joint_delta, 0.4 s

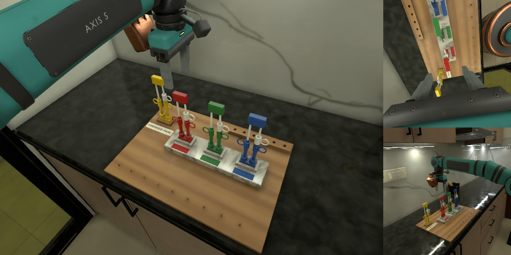R joints 19 12 71 0 97 -93, 731 -227 285, -1 0 -100, -96 28 1, 70. Camera 286 -381 587, 66 19 -72, 22 -97 -6

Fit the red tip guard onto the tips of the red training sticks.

R500503483500515500500
